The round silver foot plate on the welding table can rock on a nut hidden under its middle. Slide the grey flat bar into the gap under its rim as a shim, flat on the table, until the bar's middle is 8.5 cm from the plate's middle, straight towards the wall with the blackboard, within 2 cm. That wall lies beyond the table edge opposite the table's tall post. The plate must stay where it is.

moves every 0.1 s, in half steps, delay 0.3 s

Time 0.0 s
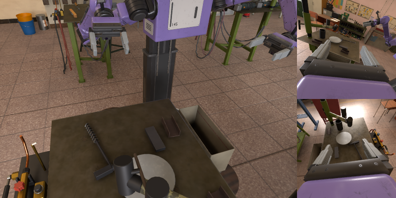C538 R472569403525550417406493467094e424592507 L610575428413507451450488586094e663533529

hold
R510510497502500500500
R526526495506500502500
R547550487510500501500
R565570482516498503500
R577588480518498503500
R579598480520498505500
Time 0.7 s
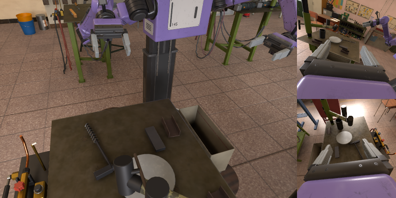C538 R474572403525551418406493467094e424592507 L610575428413507451450488586094e663533529

R577604480520498503500
R575608480520498503500
R571612480522500503500
R567616482522500505500
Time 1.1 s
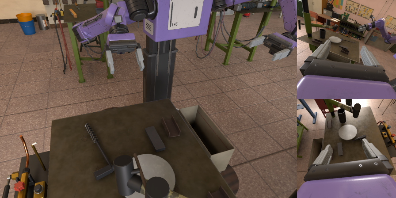C538 R486586399524560424406495466094e421586500 L610575428413507451450488586094e663533529

R559618483522498505500
R553622485520498505500
R543620486520498503500
R531616488520498503500
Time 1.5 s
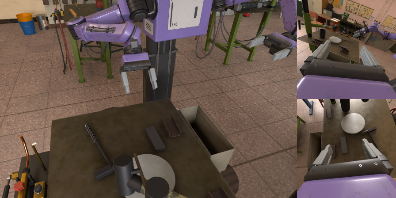C538 R498605396523569432406497465094e421578488 L610575428413507451450488586094e663533529

R519604489516500503500
R512588491512500501500
R510568495508500502500
R506548498
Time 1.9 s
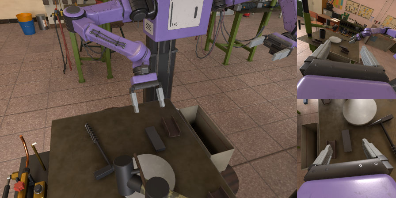C538 R505625394522577441407499464094e424564472 L610575428413507451450488586094e663533529

R504528500502498500500
hold
hold
hold
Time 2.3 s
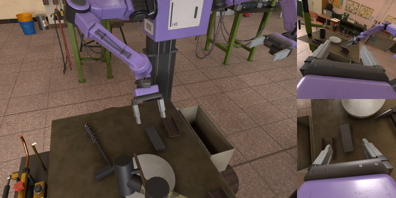C538 R507636393521580444407499464094e431552461 L610575428413507451450488586094e663533529

R501522490500500500468
R503544484
R505560482
R505562486
R504554492
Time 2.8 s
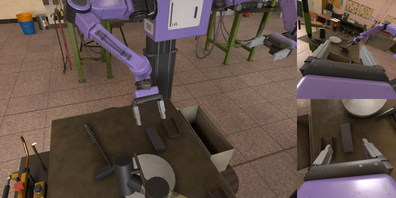C538 R507637392522580444407500463092e432551460 L610575428413507451450488586094e663533529

R502542498
R502524500
R500512502
hold
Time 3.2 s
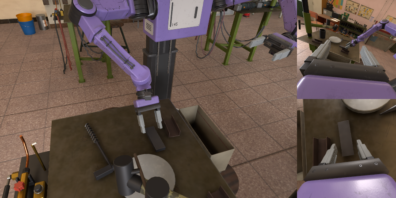C538 R507647390521580445407500463062e439551453 L610575428413507451450488586094e663533529

R500500500500500500460
R500500500500500500460
R500500500500500500460
R500500500500500500490
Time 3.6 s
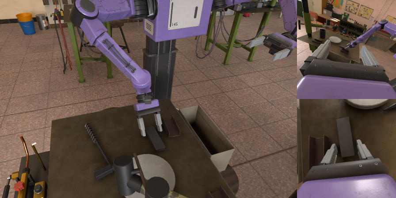C538 R508651390522580444407500463062e440552451 L610575428413507451450488586094e663533529

R500500500500500500490
R500500500500500500490
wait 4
R492502496
R483504491500502500500
R473504481
R464504474500504500500
R458504468
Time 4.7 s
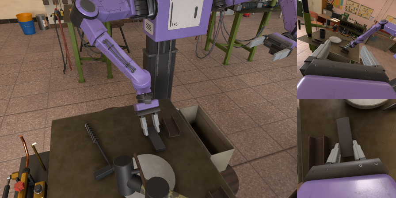C538 R508651389522580444407500463040e440552451 L610575428413507451450488586094e663533529

R458504464498504500500
R460504462498504500500
R464504460
R468504458500504500500
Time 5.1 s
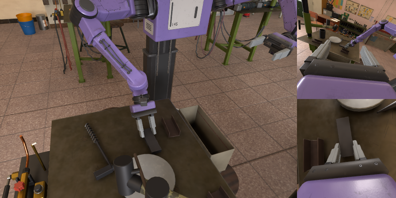C538 R503651386521581445407500465040e439552452 L610575428413507451450488586094e663533529

R471504454
R475504449500504500500
R481504447498504500500
R487504445
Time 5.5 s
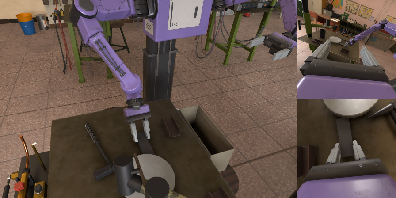C538 R497651380520580444406500466040e439551453 L610575428413507451450488586094e663533529

R493504446
R499504450
R504504456
R504504472
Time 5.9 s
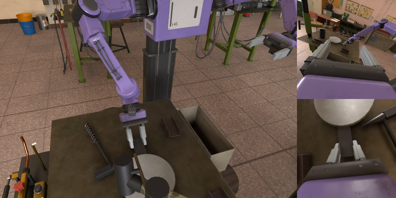C538 R494651373519581444405500468040e443550449 L610575428413507451450488586094e663533529

hold
R501504490
hold
hold
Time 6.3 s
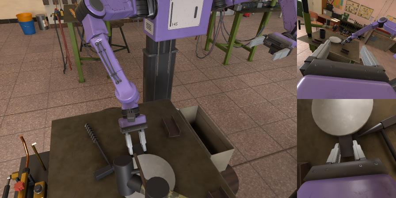C538 R494651366519581444405500468040e448549446 L610575428413507451450488586094e663533529

hold
R500504494498500500513
hold
R502504496
hold
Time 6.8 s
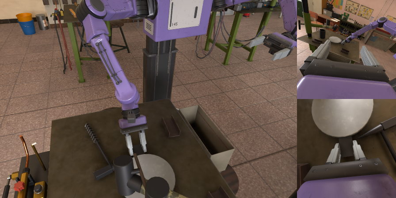C538 R494651365519581444405500468040e449549445 L610575428413507451450488586094e663533529

R500492500
R498472506
R493442516500502500540
R488414533500502500540e456450544
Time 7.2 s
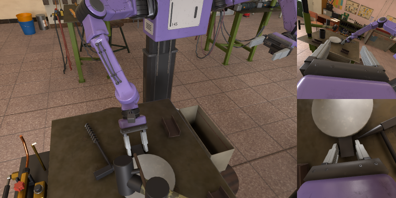C538 R494651365519580443405500468053e448549445 L610575428413507451450488586094e663533529

R484396545500500500533e445446559
R483394553e438452572
R485406553e446460569
R489426547
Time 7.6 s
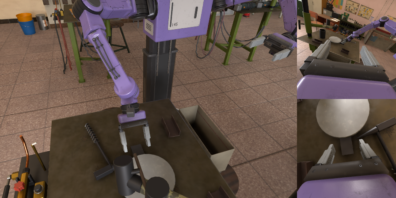C538 R493644367518580443405500469091e444545449 L610575427413507451450488586094e663533529

R492450533
R495474518
hold
hold
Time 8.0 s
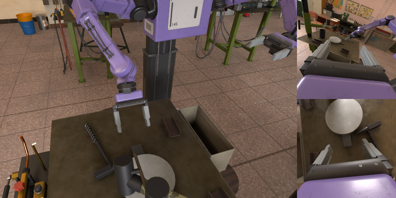C538 R490627375519580443405500469094e435537460 L610575428413507451450488586094e663533529

hold
hold
hold
hold
